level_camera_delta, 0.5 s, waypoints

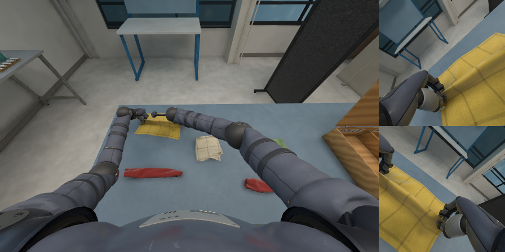R -87 649 498, 0 100 0, 4 0 100, 0, tips 17 44 122, 22 58 125, 4 58 125, -13 53 122, -28 55 109. L -306 680 533, 0 100 1, -10 1 -99, 0, tips 16 -44 122, 20 -58 125, 4 -57 124, -12 -54 122, -28 -55 109. Base. Head 0 54. Camera 715, 0 81 58, 100 0 0

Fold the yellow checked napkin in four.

R499501500501500500500t500508497i499493497m500498499r500500500l500500500 L498480488501501500500t501493496i500508497m500503499r500500500l500499500 B500500499 E496499
